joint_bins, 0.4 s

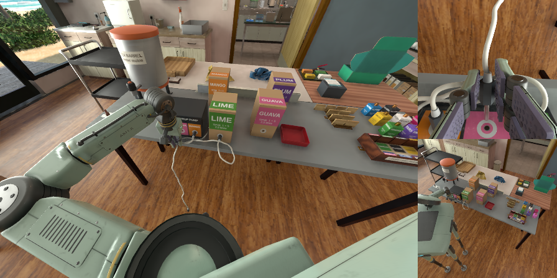R joints -59 91 79 121 -91 -90 -34, 675 -24 847, 15 -8 -98, 46 89 0, 16. Torso joints 599. Base. Camera 231 -26 1327, 64 -22 -74, -32 -95 0

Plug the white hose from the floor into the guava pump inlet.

137 128 129 118 130 128 127 24 128 128 128 128
